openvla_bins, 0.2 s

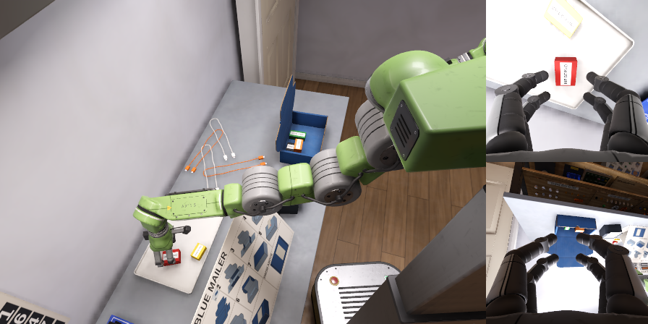R 626 -263 1117, -68 40 61, -8 79 -60, 28, tips 18 -22 146, 18 22 146, -18 22 146, -18 -22 146. L -250 293 1014, -2 64 77, 14 76 -63, 56, tips 18 36 146, 18 -36 146, -18 -35 146, -18 36 146. Base. Camera 1036, -9 -61 -79

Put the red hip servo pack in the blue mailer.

128 128 128 128 128 128 57 128 128 128 128 128 128 128 128 128 128 128 128 130 140 143 129 128 128 121 128 130 128 128 125 128 128 125 129 128 131 128 128 128 128
